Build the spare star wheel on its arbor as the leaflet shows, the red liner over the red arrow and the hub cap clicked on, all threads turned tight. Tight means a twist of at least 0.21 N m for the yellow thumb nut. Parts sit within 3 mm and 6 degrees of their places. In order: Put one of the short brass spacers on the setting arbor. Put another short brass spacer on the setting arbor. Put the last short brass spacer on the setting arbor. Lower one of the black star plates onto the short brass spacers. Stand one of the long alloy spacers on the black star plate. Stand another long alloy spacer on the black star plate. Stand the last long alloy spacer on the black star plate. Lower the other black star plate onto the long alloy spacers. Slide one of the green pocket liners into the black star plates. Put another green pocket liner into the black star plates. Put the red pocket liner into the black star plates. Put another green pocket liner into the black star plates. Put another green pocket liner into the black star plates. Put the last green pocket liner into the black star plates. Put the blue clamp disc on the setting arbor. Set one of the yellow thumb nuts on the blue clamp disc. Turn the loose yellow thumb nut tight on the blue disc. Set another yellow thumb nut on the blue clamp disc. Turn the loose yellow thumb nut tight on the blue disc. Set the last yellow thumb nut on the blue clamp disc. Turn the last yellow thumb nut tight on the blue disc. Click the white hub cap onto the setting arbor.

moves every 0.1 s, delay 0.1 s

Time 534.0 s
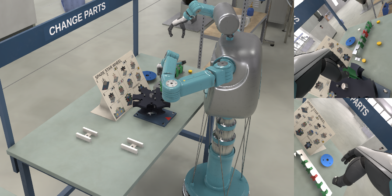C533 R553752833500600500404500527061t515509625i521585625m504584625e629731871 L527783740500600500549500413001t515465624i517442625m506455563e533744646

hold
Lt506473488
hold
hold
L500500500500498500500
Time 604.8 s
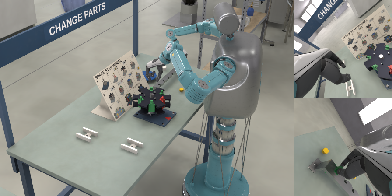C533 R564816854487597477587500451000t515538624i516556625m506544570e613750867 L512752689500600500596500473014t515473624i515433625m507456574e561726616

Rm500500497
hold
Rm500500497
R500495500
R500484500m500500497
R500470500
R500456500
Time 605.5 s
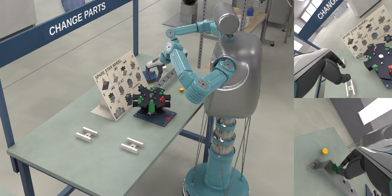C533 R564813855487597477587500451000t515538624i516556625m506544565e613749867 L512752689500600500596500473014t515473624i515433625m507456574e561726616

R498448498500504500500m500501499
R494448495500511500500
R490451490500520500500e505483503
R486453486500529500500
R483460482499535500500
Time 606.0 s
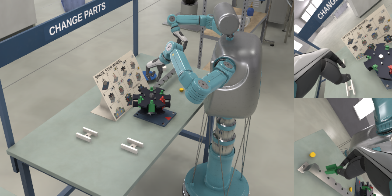C533 R561787852483597480578501437000t515538624i516556625m506545563e617741869 L512752689500600500596500473014t515473624i515433625m507456574e560726616

R480469481499538500500
R478481479499538500500
R476491478499539500500
R475498477500539500500
R475500477500539500500
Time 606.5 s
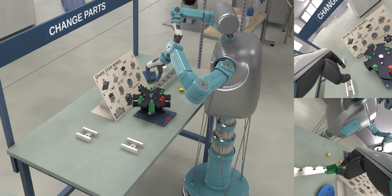C533 R550773843474597495522501402000t515538624i516556625m506545563e622737870 L512752689500600500596500473014t515473624i515433625m507456574e560726616

R475501477499540500500e507496501
R475501477499540501500e501494500
R474501477500539501500
R474501476500539501500
R473501476500539501500
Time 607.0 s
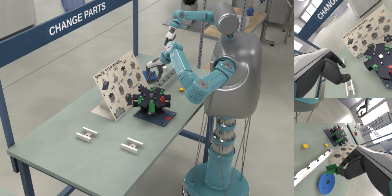C533 R537773831478597513452501412000t515538624i516556625m506545563e623735870 L512752689500600500596500473014t515473624i515433625m507456574e560726616

R473501477500540501500
R473501477500540500500
R472501477500540500500
R472500477501540501500
R472500478501540501500e445490468
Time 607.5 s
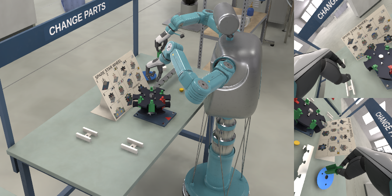C533 R524773819493597524406501466000t515538624i516556625m506545563e604733865 L512752689500600500596500473014t515473624i515433625m507456574e560726616

R473500478500539501500
R473501478500539501500
R472504477501540500500
R471508477501540500500
R474510479501535500500
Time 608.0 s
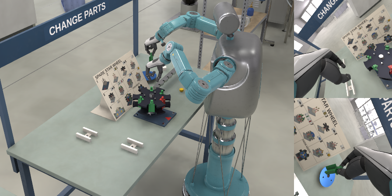C533 R509773808510597523407501537000t515538624i516556625m506545563e575730843 L512752689500600500596500473014t515473624i515433625m507456574e561726616

R480510483500527500500
R488507490500517501500
R495504496
hold
hold
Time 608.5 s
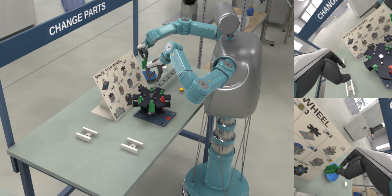C533 R501777800519597518430500572000t515538624i516556625m506545563e563732824 L512752689500600500596500473014t515473624i515433625m507456574e561726616

hold
B499503505
B495510518
Rt504526488 B490520535
B485529550
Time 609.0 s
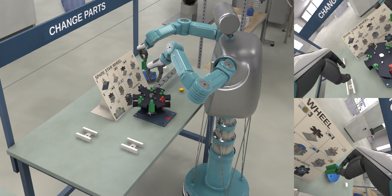C533 R499778797518597518429500570000t515538624i516556625m506545563e562732820 L513752685500600500597500475014t515473624i515433625m507456574e564726613

R501498495501500500500 B482534558
B481534559
B484530553
R500500503 B488522541
B493513524
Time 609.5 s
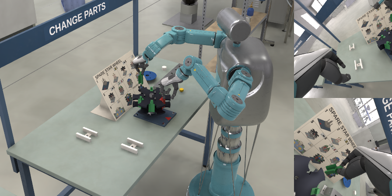C533 R495777748514597522416500554000t515538623i516556625m506545563e550732786 L532752642499600501600501496014t515473624i515433625m507456574e595726583

hold
hold
hold
hold
hold
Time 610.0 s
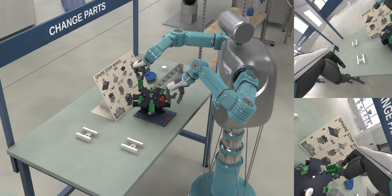C533 R495777741513597522414500550000t515538623i516556625m506545563e549732779 L536752636500600500600500500014t515473624i515433625m507456574e602726579

hold
hold
R500503501
R500507500
R500513500
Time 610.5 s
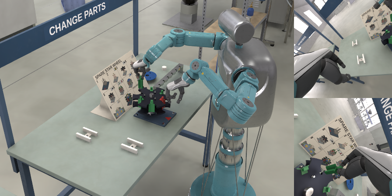C533 R495778740513597522414500550000t515538623i516556625m506545563e549733779 L536752636500600500600500500014t515473624i515433625m507456574e602726578

R499517501500501500500
R499515502
R500510501
hold
R500502500
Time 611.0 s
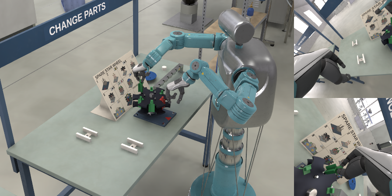C533 R495784740513597522414500551000t515538623i516556625m506545563e549736779 L536752635500600500600500500014t515473624i515433625m507456574e602726578

hold
hold
hold
R502501500500500502500
R503502501500500504500
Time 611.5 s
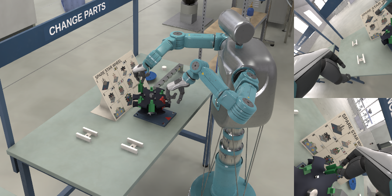C533 R495785740513597522414500551000t515538623i516556625m506545563e549737779 L536752635500600500600500500014t515473624i515433625m507456574e602726578

R502504501
R500505500
R500506500
R500506500
R500505500
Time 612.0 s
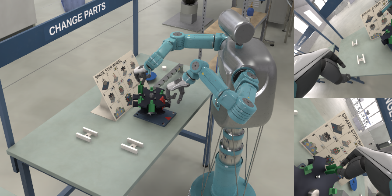C533 R495787741510597522414497551000t515538623i516556625m506545563e549738781 L536752635500600500600500500014t515473624i515433625m507456574e602726578

R500505500
R500506500
R500506500
R500506500
R500506500
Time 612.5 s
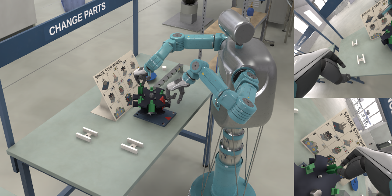C533 R495790741510597522414497551000t515538623i516556625m506545563e549740781 L536752635500600500600500500014t515473624i515433625m507456574e602726578

R500506500
R500505500
R500505500
R500506500
R500506500
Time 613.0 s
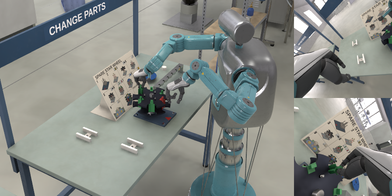C533 R495793741510597522414497551000t515538623i516556625m506545563e550742780 L536752635500600500600500500014t515473624i515433625m507456574e602726578

R500506500
R500506500
R500506500
R500506500
R500506500
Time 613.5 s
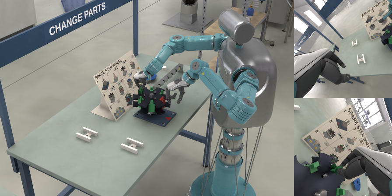C533 R495797741510597522414497551000t515538623i516556625m506545563e550743780 L536752635500600500600500500014t515473624i515433625m507456574e602726578

R500506500
R500506500e500499499
R501506499501500501500
R502505499501500503500
R502506499
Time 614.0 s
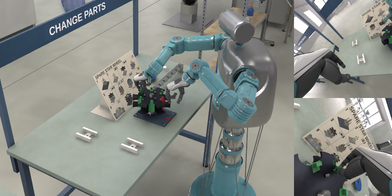C533 R496800741509597523414495551000t515538623i516556625m506545563e550744780 L536752635500600500600500500014t515473624i515433625m507456574e602726578

R500506500500500500500
R499505500500500499500
R500504500
hold
hold
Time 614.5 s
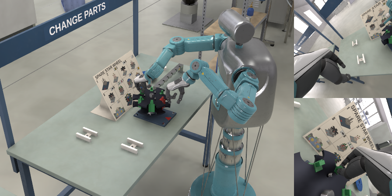C533 R496802741508597523414495551000t515538623i516557625m506545563e550746779 L536752635500600500600500500014t515473624i515433625m507456574e602726578

Rt505523490i505476489
Rt502511496i502489496
Rt500499500i500501500
hold
Rt500498500i500501500
Rt500498500i500501500
Rt500496500i499503500
Rt500491500i499508499m500498503
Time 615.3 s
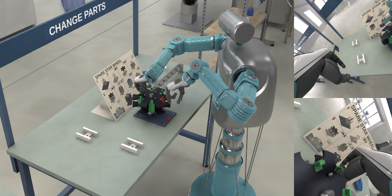C533 R496802741508597523414495551002t515535623i516560625m506545563e550746779 L536752635500600500600500500014t515473624i515433625m507456574e602726578

Rt500490501i499507500m500497505
Rt500494500i500504500m500499507
Rt500498501
Rm500500504
Rm500500502
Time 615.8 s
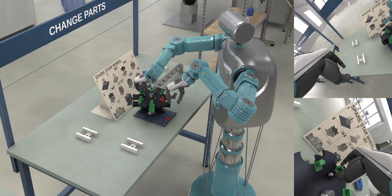C533 R496802741508597523414495551014t515526624i515567625m506543570e550746779 L536752635500600500600500500014t515473624i515433625m507456574e602726578

Rt500501500m500500502
R499499500m500500502
R500491500m500501502
R500481500t500499500i500501501
R503475508t500493500i500507500m500501501
R507476519t500488500i500512500
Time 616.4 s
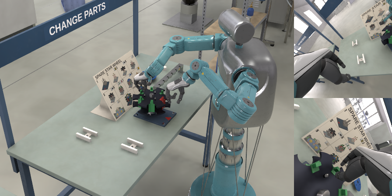C533 R496797741508597523414495551015t515526625i515568626m507543574e550744780 L536752635500600500600500500014t515473624i515433625m507456574e602726578

R511485533t500484500i500516500
R515497545t500487500i500513500e511495545
R517504551500500499500e516497550
R517505552e520499549
R516505551e523500545
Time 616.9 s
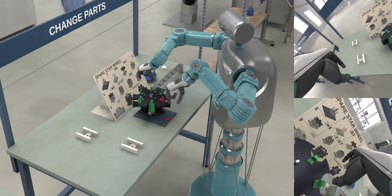C533 R503793762508597523414495551041t515508625i515586625m507543574e554740799 L536752636500600500600500500014t515473624i515433625m507456574e602726578

R516506551e527500544
R514508552e529501541
R510510552500501500500e531501538
R506512552499501500500
R502515552499502500500
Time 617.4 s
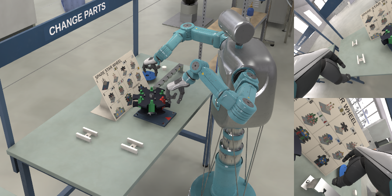C533 R510797789508597523414495551043t515508625i515586625m507543574e569741822 L536752635500600500600500500014t515473624i515433625m507456574e602726578

R498518551498503501500
R494519550496504502500
R491520549495505502500
R488522549494507503500e514503509
R486523548493507503500e510503506
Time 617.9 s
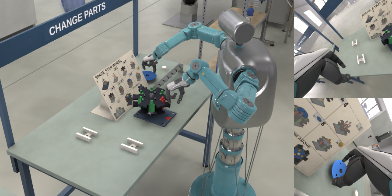C533 R508807816508598516418497558043t515507625i515586625m507543574e583743834 L536752635500600500600500500014t515473624i515433625m507456574e602726578

R486524548493508504500e506505503
R486524547493508504500
R486524547494507504500
R488520540495506504500
R491515530496505504500
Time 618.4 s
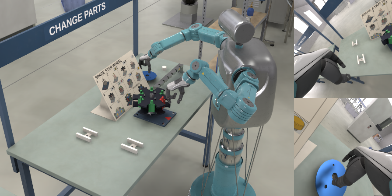C533 R500820841503600503427500569043t515507625i515586625m507543574e586746835 L536752635500600500600500500014t515473624i515433625m507456574e602726578

R494508516
R498503506499501501500
hold
hold
R500504500
